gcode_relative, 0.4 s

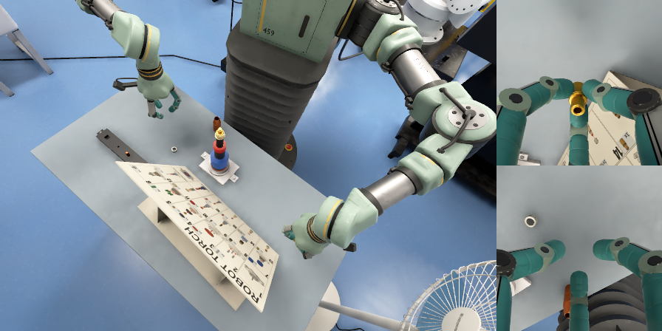R 393 -258 129, 0 0 -100, -99 -13 0, 30, tips 0 -23 146, 20 12 147, -19 11 147. L 584 270 100, 0 0 -100, 85 53 0, 11, tips 0 12 146, 12 -7 146, -13 -8 146. Base. Camera 746 104 744, -43 -6 -90, -39 91 12

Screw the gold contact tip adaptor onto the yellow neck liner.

T1 G91 G1 X0.0 Y0.0 Z0.0 A0.0 B0.0 C0.0 S29.4
T2 G91 G1 X-34.2 Y-75.7 Z49.6 A0.1 B0.3 C19.1 S0.0
T2 M100 (thumb) 0.0 -1.0 -1.0
T2 M100 (index) -1.0 1.0 -1.0
T2 M100 (middle) 1.6 0.5 -1.0
